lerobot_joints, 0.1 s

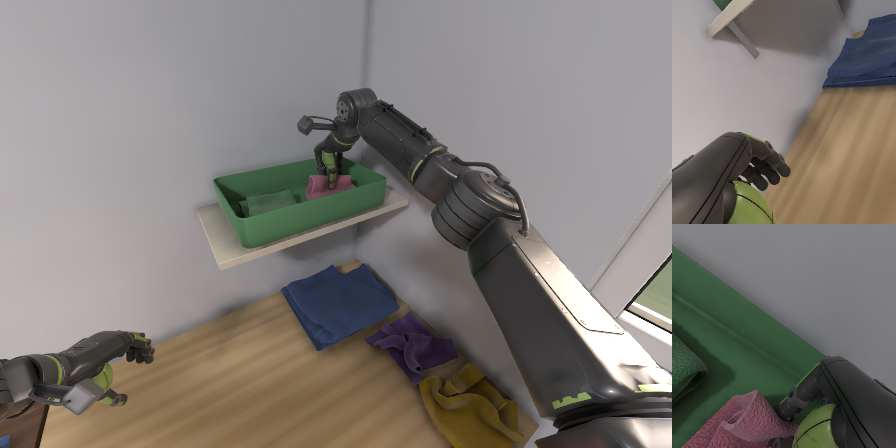R joints 100 19 -74 37 75 -71 8, 722 -198 1191, 3 1 -100, 98 17 4, 5, tips 10 27 124, 22 46 124, 8 49 127, -13 50 123, -27 49 110. L joints 101 71 -114 126 52 -44 52, 453 236 989, 9 -4 -100, -93 34 -9, 51, tips 15 -14 125, 21 -80 125, 4 -80 125, -12 -80 121, -27 -82 110. Torso joints 472. Base. Head -18 32. Camera 110 -26 1462, 80 -26 -53, -31 -95 0
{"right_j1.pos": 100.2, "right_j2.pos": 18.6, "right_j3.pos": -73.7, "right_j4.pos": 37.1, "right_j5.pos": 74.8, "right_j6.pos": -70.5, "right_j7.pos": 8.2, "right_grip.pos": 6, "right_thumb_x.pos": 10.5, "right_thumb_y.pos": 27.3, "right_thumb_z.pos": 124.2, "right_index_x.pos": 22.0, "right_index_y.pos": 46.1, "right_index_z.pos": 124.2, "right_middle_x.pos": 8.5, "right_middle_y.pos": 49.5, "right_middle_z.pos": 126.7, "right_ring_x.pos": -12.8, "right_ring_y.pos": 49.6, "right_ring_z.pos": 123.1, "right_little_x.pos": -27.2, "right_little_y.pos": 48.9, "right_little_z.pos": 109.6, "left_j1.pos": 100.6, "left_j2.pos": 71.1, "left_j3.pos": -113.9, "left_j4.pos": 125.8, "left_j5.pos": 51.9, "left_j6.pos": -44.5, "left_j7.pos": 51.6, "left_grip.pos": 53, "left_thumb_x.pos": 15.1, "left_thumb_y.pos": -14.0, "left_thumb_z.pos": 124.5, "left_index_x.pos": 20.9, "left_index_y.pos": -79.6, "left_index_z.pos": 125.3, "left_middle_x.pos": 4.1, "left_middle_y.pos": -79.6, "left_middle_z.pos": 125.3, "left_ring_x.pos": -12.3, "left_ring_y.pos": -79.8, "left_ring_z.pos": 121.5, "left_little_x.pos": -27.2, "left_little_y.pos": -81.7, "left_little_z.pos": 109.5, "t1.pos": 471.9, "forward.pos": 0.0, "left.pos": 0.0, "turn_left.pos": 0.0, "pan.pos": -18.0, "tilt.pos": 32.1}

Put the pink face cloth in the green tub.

{"right_j1.pos": 99.8, "right_j2.pos": 18.4, "right_j3.pos": -73.7, "right_j4.pos": 36.6, "right_j5.pos": 74.6, "right_j6.pos": -69.6, "right_j7.pos": 8.0, "right_grip.pos": 0, "right_thumb_x.pos": 18.2, "right_thumb_y.pos": 59.9, "right_thumb_z.pos": 112.4, "right_index_x.pos": 18.4, "right_index_y.pos": 31.3, "right_index_z.pos": 117.0, "right_middle_x.pos": 5.0, "right_middle_y.pos": 39.1, "right_middle_z.pos": 120.6, "right_ring_x.pos": -12.3, "right_ring_y.pos": 46.9, "right_ring_z.pos": 122.0, "right_little_x.pos": -27.0, "right_little_y.pos": 49.6, "right_little_z.pos": 109.5, "left_j1.pos": 100.6, "left_j2.pos": 71.1, "left_j3.pos": -113.9, "left_j4.pos": 125.8, "left_j5.pos": 51.9, "left_j6.pos": -44.4, "left_j7.pos": 51.6, "left_grip.pos": 53, "left_thumb_x.pos": 15.2, "left_thumb_y.pos": -14.0, "left_thumb_z.pos": 124.6, "left_index_x.pos": 20.9, "left_index_y.pos": -79.6, "left_index_z.pos": 125.2, "left_middle_x.pos": 4.1, "left_middle_y.pos": -80.0, "left_middle_z.pos": 125.3, "left_ring_x.pos": -12.6, "left_ring_y.pos": -80.1, "left_ring_z.pos": 121.1, "left_little_x.pos": -27.1, "left_little_y.pos": -81.9, "left_little_z.pos": 109.5, "t1.pos": 471.9, "forward.pos": -0.2, "left.pos": 0.0, "turn_left.pos": 0.0, "pan.pos": -18.0, "tilt.pos": 32.2}
